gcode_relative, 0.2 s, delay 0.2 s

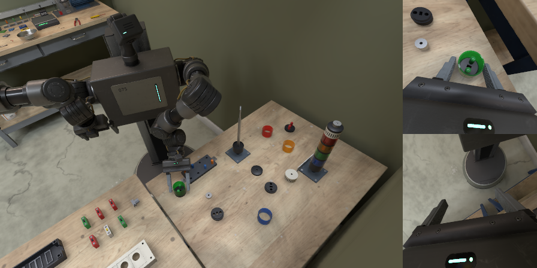R 282 -179 211, -39 0 -92, 0 100 0, 110. L 509 75 29, 72 -13 -68, -18 -98 0, 62. Base. Camera 1004 113 862, -67 11 -73, 24 97 -8

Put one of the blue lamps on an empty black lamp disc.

T2 G91 G1 X2.0 Y2.0 Z27.8 A-0.1 B0.2 C0.0 S62.2
